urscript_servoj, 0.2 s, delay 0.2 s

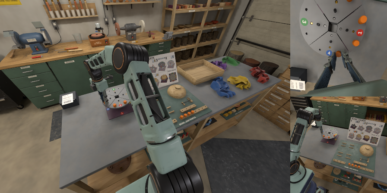R joints 4 51 26 71 -22 62 88, 635 107 139, 1 0 -100, -90 -43 -1, 21. Torso joints 455. Base. Camera -6 99 716, 66 -31 -68, -43 -90 0
servoj([0.0759, 0.8906, 0.4451, 1.2425, -0.3907, 1.0856, 1.5323])
rq_move(216)
set_torso([0.455])
set_base([0.000, 0.000, 0.0000])

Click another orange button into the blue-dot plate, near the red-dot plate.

servoj([0.0699, 0.9141, 0.4366, 1.2391, -0.3951, 1.0669, 1.5337])
rq_move(236)
set_base([0.000, 0.000, -0.0002])
